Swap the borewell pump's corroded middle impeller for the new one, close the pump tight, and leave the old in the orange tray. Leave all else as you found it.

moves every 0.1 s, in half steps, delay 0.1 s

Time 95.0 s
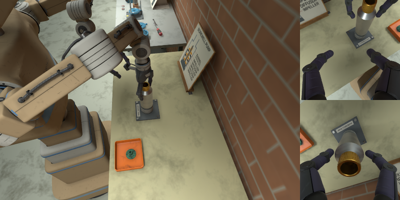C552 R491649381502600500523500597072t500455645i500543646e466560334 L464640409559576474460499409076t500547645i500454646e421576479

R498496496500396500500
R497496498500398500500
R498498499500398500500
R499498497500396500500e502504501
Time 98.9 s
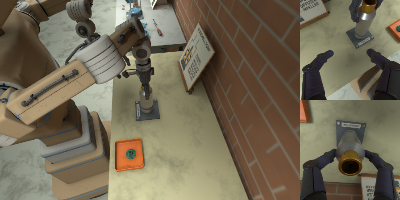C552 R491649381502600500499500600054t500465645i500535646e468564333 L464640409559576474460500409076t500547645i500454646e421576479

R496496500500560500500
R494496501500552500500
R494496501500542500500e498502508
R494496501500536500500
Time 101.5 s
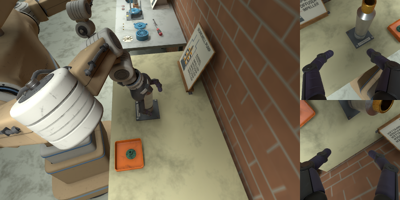C552 R501627350539590518540466585086t500448646i500551647e465549287 L464640409559576474460500409076t500547645i500454646e421576479

hold
hold
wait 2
R499496502
R498496503
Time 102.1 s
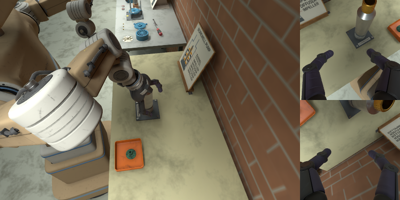C552 R501627350539590518540466585086t500448646i500551647e465549287 L464640409559576474460500409076t500547645i500454646e421576479

hold
hold
hold
hold
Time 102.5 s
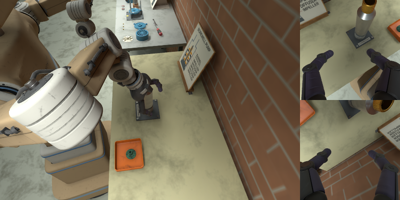C552 R501627350539590518540466585086t500448646i500551647e465548287 L464640409559576474460500409076t500547645i500454646e421576479

hold
hold
hold
hold
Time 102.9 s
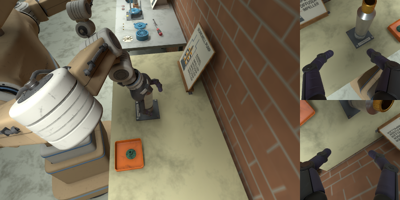C552 R501627350539590518540466585086t500448646i500551647e465548287 L464640409559576474460500409076t500547645i500454646e421576479

hold
hold
hold
hold
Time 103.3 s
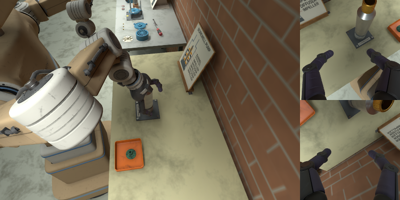C552 R501627350539590518540466585086t500448646i500551647e465548287 L464640409559576474460500409076t500547645i500454646e421576479

done
